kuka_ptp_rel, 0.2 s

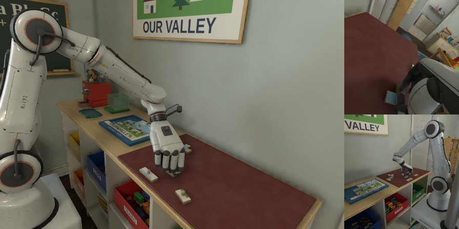R joints 2 10 117 -62 80 98, 503 -146 15, 0 0 -100, -23 -97 0, 0, tips 24 51 154, 26 80 156, 9 61 100, -14 57 90, -30 56 81. Torso joints 355. Base. Camera 50 -639 479, 63 70 -33, 75 -65 5

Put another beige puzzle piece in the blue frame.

PTP_REL {A1 0.05, A2 -0.20, A3 -0.05, A4 -0.03, A5 0.20, A6 -0.27}
SET_thumb({thumb_x 0.5, thumb_y 1.5, thumb_z -0.1})
SET_middle({middle_x 0.1, middle_y 0.4, middle_z -3.9})
SET_ring({ring_x 0.1, ring_y -0.1, ring_z -3.5})
SET_little({little_x -0.1, little_y 0.1, little_z -1.3})
